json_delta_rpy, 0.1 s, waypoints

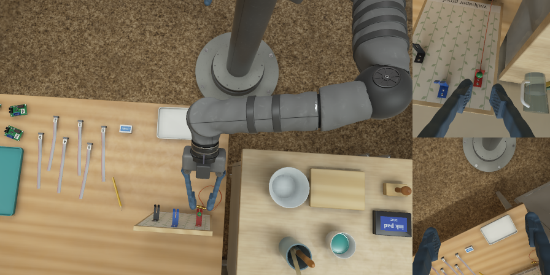R 327 -94 1229, 0 0 -100, -14 99 0, 124. L 732 189 1062, 71 34 -61, -43 90 0, 27. Camera 653 168 1820, -10 -7 -99, -50 87 -1

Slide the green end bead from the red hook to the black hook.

{"right": {"position": {"x": 0.1, "y": 0.0, "z": 0.0}}, "left": {"position": {"x": 23.3, "y": 7.6, "z": -17.0}, "rotation": {"roll": 0.0, "pitch": 0.7, "yaw": -0.3}}}
